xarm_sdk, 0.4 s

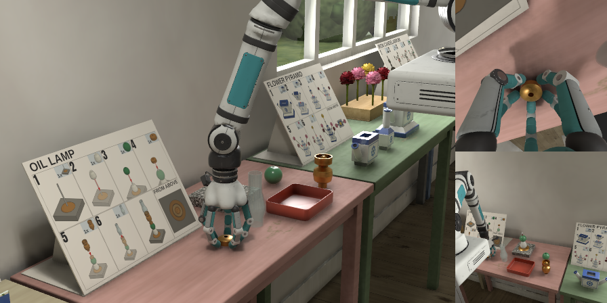R 534 228 17, 0 0 -100, -99 -12 0, 43, tips 0 -29 147, 28 -9 147, 17 24 147, -18 24 147, -28 -9 146. Camera -245 1483 687, 50 -81 -29, -85 -52 -1
arm.set_servo_cartesian([533.5, 228.0, 16.7, 180.0, 0.0, -83.1])
arm.set_gripper_position(230)
arm.move_thumb(0.0, -29.1, 146.7)
arm.move_index(27.6, -8.7, 146.8)
arm.move_middle(16.8, 23.7, 146.8)
arm.move_ring(-17.5, 24.4, 146.9)
arm.move_little(-28.1, -9.3, 146.1)

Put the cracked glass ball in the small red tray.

arm.set_servo_cartesian([534.2, 225.6, 62.5, 179.7, -0.1, -83.5])
arm.set_gripper_position(410)
arm.move_thumb(0.0, -47.2, 146.7)
arm.move_index(45.2, -14.9, 146.9)
arm.move_middle(27.8, 38.1, 146.9)
arm.move_ring(-28.6, 39.2, 147.0)
arm.move_little(-46.5, -15.4, 146.7)
